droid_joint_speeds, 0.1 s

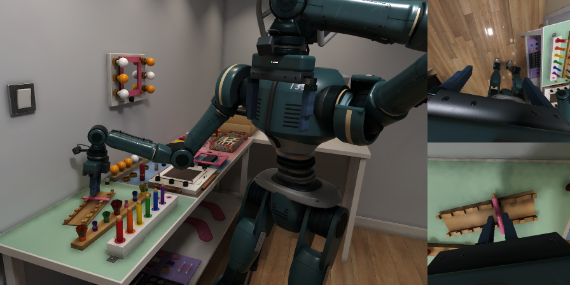R joints 24 22 28 77 6 -103 17, 444 -524 52, 8 -6 -99, -75 -66 -2, 19. L joints 133 43 -102 107 -55 98 -117, 379 173 438, 0 0 -100, 0 -100 0, 110. Torso joints 456. Base. Camera 894 518 556, -68 -68 -27, -71 70 5

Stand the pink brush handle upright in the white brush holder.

[-0.06, -0.05, 0.00, -0.20, -0.01, 0.27, 0.00, 0.82, 0.00, 0.00, 0.00, 0.00, 0.00, 0.00, 0.00, 0.00, 0.000, 0.000, 0.000, 0.00]
